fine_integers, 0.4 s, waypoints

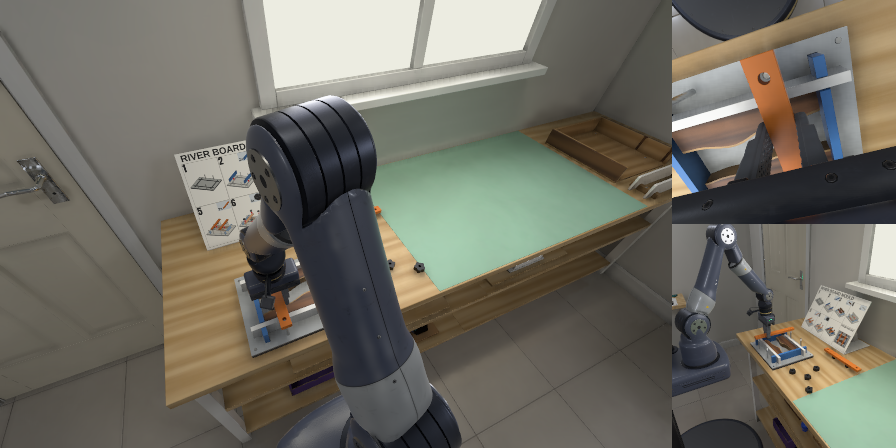R 426 82 867, -1 0 -100, 3 100 0, 26. Base. Camera 15 120 1524, 64 -30 -71, -42 -91 0
42559,8150,86749,-489,-31353,65,2558,0,0,0

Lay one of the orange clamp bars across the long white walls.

42626,8176,85798,-503,-31367,67,41,8,2,-1
